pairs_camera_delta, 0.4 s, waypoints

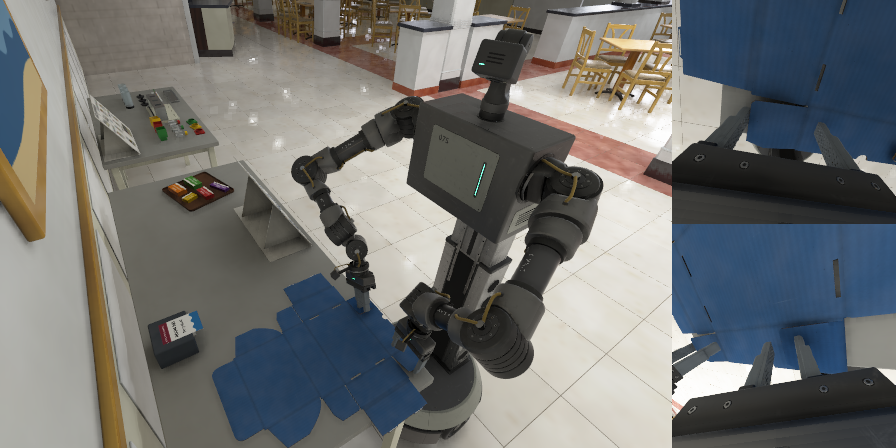R 92 277 1199, 13 97 22, -49 -13 86, 30. L 209 394 1059, -14 79 60, -54 -57 62, 90. Base. Camera 1764, 3 -79 -62

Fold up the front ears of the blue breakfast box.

R: position x=+0 y=+4 z=+3 rotation rx=+0.1 ry=+0.1 rz=+0.0 grip=+1 | L: position x=-20 y=-57 z=-3 rotation rx=+0.1 ry=+0.0 rz=-0.1 grip=-1 | base forward=+0 left=+0 turn_left=+0.0
